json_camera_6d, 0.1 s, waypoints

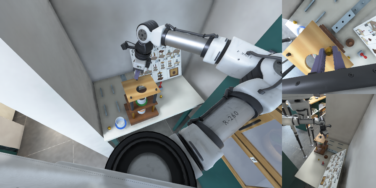R -21 -98 576, -21 55 81, 16 -80 58, 19. Base. Head 9 54. Camera 1448, 0 -59 -81
{"arm": {"position": [-0.021, -0.098, 0.576], "rotation": [-0.966, -0.246, -0.078, 0.156, -0.797, 0.583], "gripper": 0.019}, "base": [0.000, 0.000, 0.000], "head": [0.163, 0.941]}

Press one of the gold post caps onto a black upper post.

{"arm": {"position": [-0.021, -0.097, 0.579], "rotation": [-0.966, -0.246, -0.078, 0.156, -0.797, 0.583], "gripper": 0.000}, "base": [0.000, 0.000, 0.000], "head": [0.154, 0.935]}
